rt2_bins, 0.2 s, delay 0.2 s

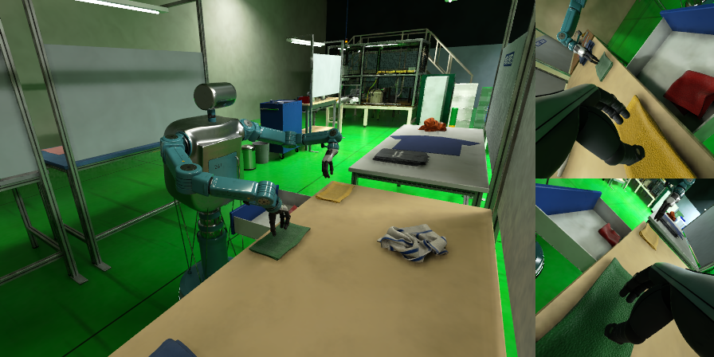R 581 -153 858, 0 0 -100, -4 100 0, 49, tips 15 15 124, 21 79 125, 4 79 125. L 520 435 902, 17 0 -99, -3 100 0, 49, tips 15 -14 124, 21 -79 125, 4 -79 125. Base. Camera 1155 -978 1435, -57 75 -34, 81 59 -3

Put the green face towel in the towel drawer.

0 128 128 116 127 126 128 123 128 128 128 128 128 128 128 128 128 128 128 128 128 128 128 124 128 128 128 128 128 128 128 128 128 128 128 128
